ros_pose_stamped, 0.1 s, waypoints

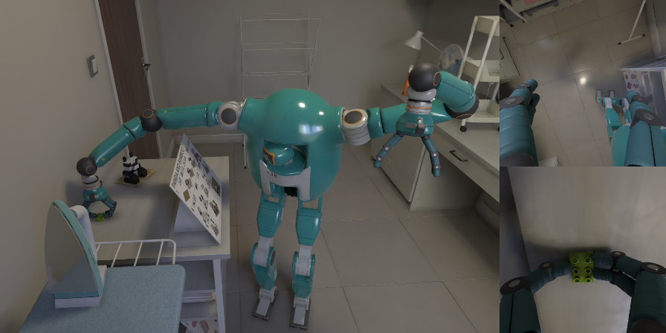R 380 -699 752, 0 1 -100, -46 89 1, 26, tips 0 -23 128, 12 20 130, -12 20 129. L 359 379 1152, 22 0 -98, 0 -100 0, 126, tips 0 75 145, 12 -74 147, -12 -74 147. Base. Camera 1262 224 1618, -83 -27 -49, -30 95 -1
right_pose: {position: {x: 0.3800, y: -0.6991, z: 0.7517}, orientation: {x: -0.234, y: 0.972, z: 0.006, w: 0.004}}
right_gripper: {position: 0.0263}
right_thumb: {thumb_x: 0.0000, thumb_y: -0.0231, thumb_z: 0.1281}
right_index: {index_x: 0.0115, index_y: 0.0204, index_z: 0.1295}
right_middle: {middle_x: -0.0115, middle_y: 0.0202, middle_z: 0.1294}
left_pose: {position: {x: 0.3591, y: 0.3791, z: 1.1517}, orientation: {x: -0.994, y: -0.001, z: -0.112, w: 0.001}}
left_gripper: {position: 0.1261}
left_thumb: {thumb_x: 0.0000, thumb_y: 0.0751, thumb_z: 0.1454}
left_index: {index_x: 0.0115, index_y: -0.0741, index_z: 0.1465}
left_middle: {middle_x: -0.0115, middle_y: -0.0741, middle_z: 0.1465}
base: {forward: 0.0000, left: 0.0000, turn_left: 0.000}

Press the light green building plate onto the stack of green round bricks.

right_pose: {position: {x: 0.3768, y: -0.7006, z: 0.7681}, orientation: {x: -0.233, y: 0.972, z: 0.007, w: 0.003}}
right_gripper: {position: 0.0105}
right_thumb: {thumb_x: 0.0000, thumb_y: -0.0175, thumb_z: 0.1268}
right_index: {index_x: 0.0115, index_y: 0.0159, index_z: 0.1283}
right_middle: {middle_x: -0.0115, middle_y: 0.0148, middle_z: 0.1284}
left_pose: {position: {x: 0.3589, y: 0.3791, z: 1.1520}, orientation: {x: -0.994, y: 0.000, z: -0.109, w: 0.000}}
base: {forward: -0.0008, left: -0.0002, turn_left: 0.000}
